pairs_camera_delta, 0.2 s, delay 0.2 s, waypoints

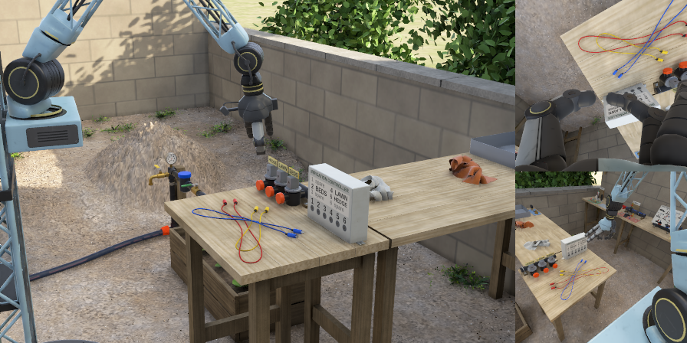R 11 -63 1928, 13 92 37, -1 -37 93, 16, tips 0 -21 158, 30 125 157, 0 19 160, -30 125 157. Camera 883, 0 -95 -32

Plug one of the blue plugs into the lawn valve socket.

position x=+0 y=+38 z=+13 rotation rx=-0.3 ry=-0.4 rz=+0.0 thumb thumb_x=+0 thumb_y=-1 thumb_z=+0 index index_x=+0 index_y=+0 index_z=+0 middle middle_x=+0 middle_y=+1 middle_z=+0 ring ring_x=+0 ring_y=+0 ring_z=+0
